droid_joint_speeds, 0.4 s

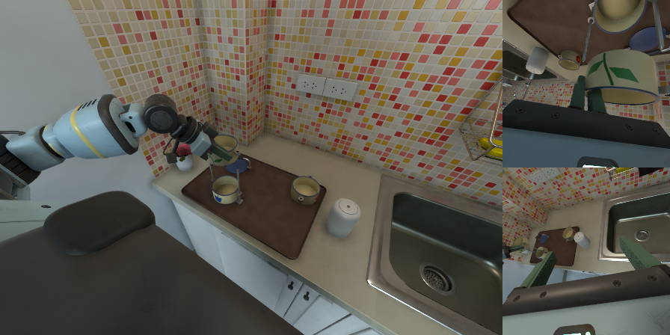R joints 37 99 27 141 103 -62 -128, 362 -269 1271, 73 37 -58, 28 -93 -24, 110. L joints 59 82 -36 122 88 -56 -1, 473 337 1052, 53 -40 -75, 61 79 0, 7. Torso joints 466. Base. Head 32 42. Camera 145 45 1391, 63 40 -67, 53 -85 0

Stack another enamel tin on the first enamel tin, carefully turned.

[0.01, 0.00, 0.00, 0.00, 0.00, -0.01, 0.00, 0.00, -0.05, 0.08, 0.00, 0.04, 0.09, 0.08, -0.10, 1.00, 0.000, 0.000, 0.000, 0.000, 0.00, 0.00]
